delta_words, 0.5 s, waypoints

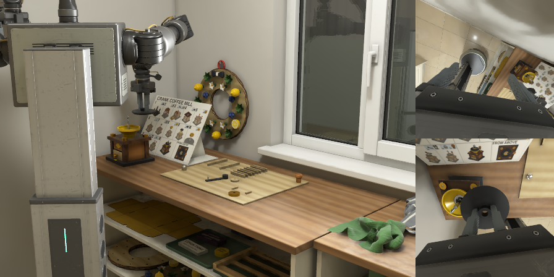R -291 404 2337, 0 100 1, 80 0 -60, 27. L -775 103 2153, 0 100 -1, 61 1 80, 110. Base. Camera 666, 0 23 97, 100 1 0

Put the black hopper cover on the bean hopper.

R left 81 down 21 away 59 close 27 L right 0 B500500500
